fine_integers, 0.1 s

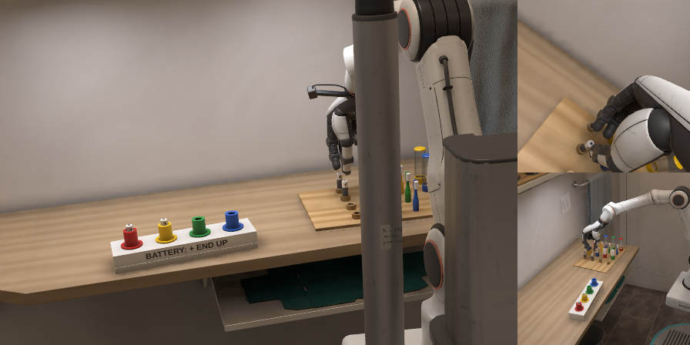R 724 90 101, -1 1 -100, 100 9 -1, 20, tips 21 46 177, 34 87 178, 8 87 178, -14 57 94, -30 56 84. Camera -913 320 639, 95 -2 -31, -4 -100 -8
72400,9010,10070,-21057,-23119,25,1974,2088,4599,17694,3418,8717,17841,838,8688,17819,-1417,5722,9355,-3038,5595,8437

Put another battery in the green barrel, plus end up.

72423,8871,9070,-21130,-23189,22,2001,2090,4578,17697,3416,8716,17840,836,8694,17816,-1431,5790,9292,-2995,5602,8443
